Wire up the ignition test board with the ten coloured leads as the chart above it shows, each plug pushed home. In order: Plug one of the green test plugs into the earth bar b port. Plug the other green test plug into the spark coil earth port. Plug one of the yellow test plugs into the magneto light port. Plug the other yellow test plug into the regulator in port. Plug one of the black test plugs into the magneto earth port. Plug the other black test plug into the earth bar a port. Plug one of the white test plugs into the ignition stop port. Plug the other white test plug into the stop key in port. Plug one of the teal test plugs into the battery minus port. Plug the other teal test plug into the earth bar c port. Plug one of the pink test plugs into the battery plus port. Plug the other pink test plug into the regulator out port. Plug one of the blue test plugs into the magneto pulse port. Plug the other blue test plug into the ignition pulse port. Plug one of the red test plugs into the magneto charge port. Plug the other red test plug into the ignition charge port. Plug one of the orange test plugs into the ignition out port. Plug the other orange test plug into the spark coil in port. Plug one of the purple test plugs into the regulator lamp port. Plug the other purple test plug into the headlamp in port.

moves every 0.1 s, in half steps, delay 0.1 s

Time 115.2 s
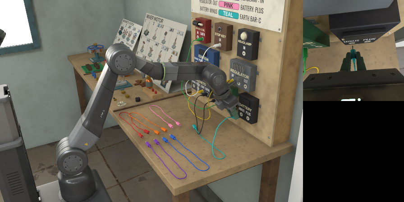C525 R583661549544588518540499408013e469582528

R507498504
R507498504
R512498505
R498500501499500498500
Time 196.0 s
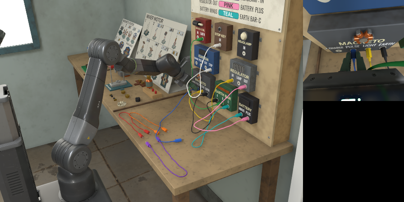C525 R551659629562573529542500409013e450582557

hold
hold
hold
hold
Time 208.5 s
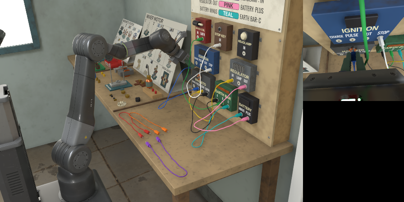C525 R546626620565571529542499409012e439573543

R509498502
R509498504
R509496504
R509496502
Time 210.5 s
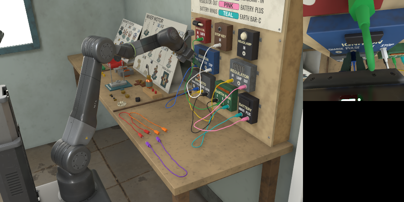C525 R554626624563572529542500409012e447578550

hold
hold
R523500508
R525500510
R528500511
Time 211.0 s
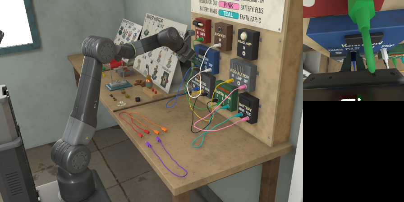C525 R555626624563572529542500409012e447578550

R528500511
R528500511
hold
hold
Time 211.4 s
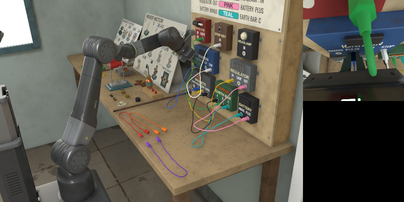C525 R555626624563572529542500409012e448579550

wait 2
R514498505
R502498499503498495500
R499498496
R497498497501500498514
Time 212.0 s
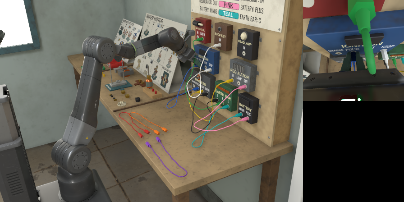C525 R555626624563571530542500409012e447578549

hold
hold
hold
hold
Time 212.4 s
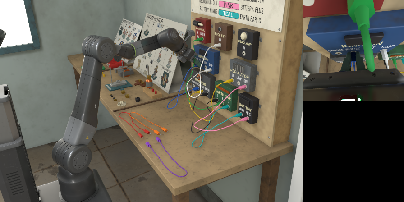C525 R555626624564571530543500409020e446577549

hold
R497496495
R487490491
R474482486
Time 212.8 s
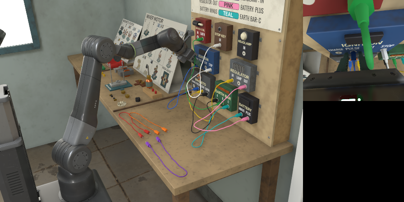C525 R555626624564570530543500409026e446577548

R455472479499500502503
R438466469497500505500
R417464460496500507500
R403468453494502510500
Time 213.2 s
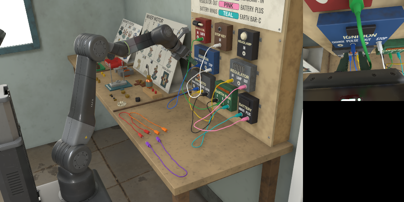C525 R546620620563572530542500409026e439573542

R397478449493506514500
R399496446493510514500
R408526444497524511500
R421554444498538507500
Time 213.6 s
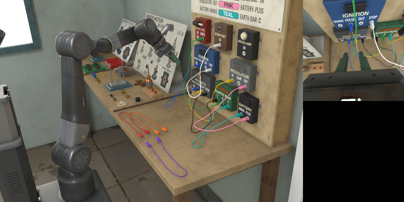C525 R524616609558578524539500408029e426567530

R437574449499544502500
R450582453500548500500
R460586457499550498500
R465586460499550496500
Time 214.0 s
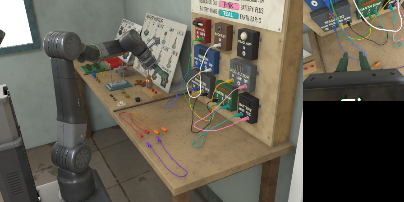C525 R509631598561579505508500400029e420566524

R465586460499550496500
R461582454499550496500
R453578448498550494500
R448572443498548492500
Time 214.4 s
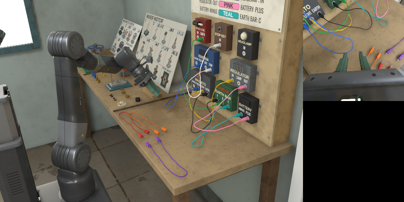C525 R501650589560577481470499405029e421567530

R437562434496546493500
R433554427496546493500
R445550432496542493500
R465550445495536497500
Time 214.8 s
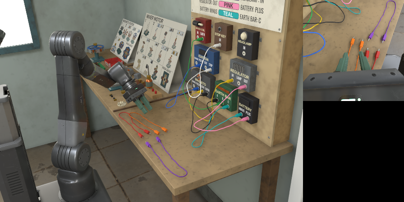C525 R488664575554573458439500421029e421568535

R484546463498528499500
R498538478500520500500
R501522489
hold
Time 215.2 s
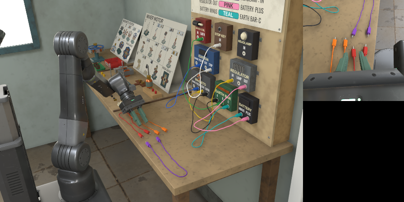C525 R483674566545571446423500436029e423570541

R499498498500502500500
hold
hold
hold
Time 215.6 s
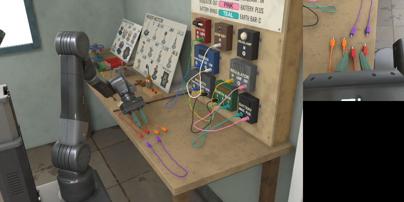C525 R483675566544571445422500437029e424570542

hold
R502500499
hold
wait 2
R508516490500496500500
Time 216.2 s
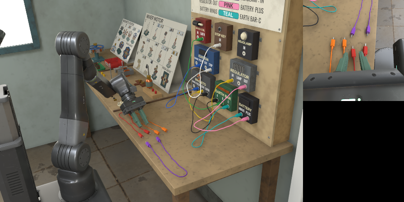C525 R484675566544571445422500437029e424570542

R514530482500492500500
R512530484500494500500
R506522490500496500500
R503512495
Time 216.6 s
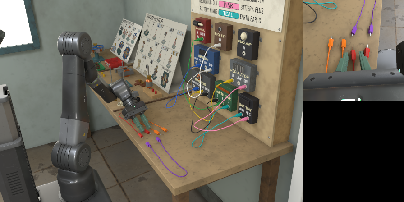C525 R486680563546570446425500434029e425571544

R501504498
hold
R499498498502500499471
hold
